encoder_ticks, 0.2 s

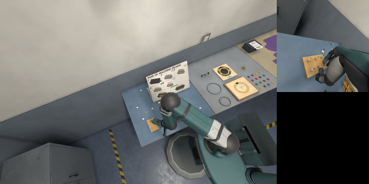R joints 40 60 133 -52 0, 366 -240 63, 2 -2 -100, 76 -64 3, 10, tips 17 29 106, 17 65 108, 6 44 74. Torso joints 878. Base. Camera 409 46 1205, 6 -50 -87, -98 12 -13
2507,2726,3566,1456,2045,10,17,29,106,17,65,108,6,44,74,878,0,0,2048

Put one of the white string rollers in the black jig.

2495,2739,3542,1490,2048,10,17,29,106,17,65,108,7,44,75,878,0,0,2048
